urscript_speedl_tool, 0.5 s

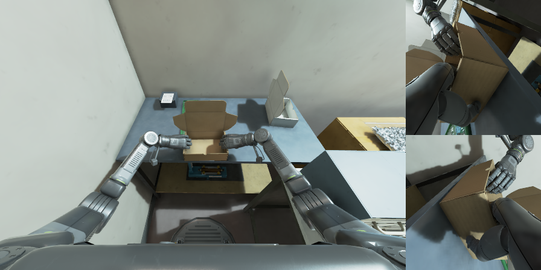R 130 637 450, -24 85 48, -97 -17 -19, 4, tips 15 41 121, 19 59 124, 4 60 124, -12 59 122, -29 61 109. L -102 637 448, 21 84 49, -98 18 12, 4, tips 14 -40 121, 21 -59 124, 4 -59 124, -13 -60 121, -28 -61 109. Base. Head 0 50. Camera 664, 0 77 64, 100 0 0

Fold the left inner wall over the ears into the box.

speedl(in_tool([0.015, 0.018, -0.005, 0.01, -0.01, 0.01]), a=5) # right
rq_move(255) # right
set_thumb([0.000, 0.000, 0.000]) # right
set_index([0.000, 0.000, 0.000]) # right
set_middle([0.000, 0.000, 0.000]) # right
set_ring([0.000, 0.000, 0.000]) # right
set_little([0.000, 0.000, 0.000]) # right
speedl(in_tool([0.013, 0.015, -0.011, 0.00, 0.01, 0.02]), a=5) # left
rq_move(254) # left
set_thumb([0.000, 0.000, 0.000]) # left
set_index([0.000, 0.000, 0.000]) # left
set_middle([0.000, 0.000, 0.000]) # left
set_ring([0.000, 0.000, 0.000]) # left
set_little([0.000, 0.000, 0.000]) # left
set_base([0.000, 0.000, 0.000])
set_head([0.00, 0.00])
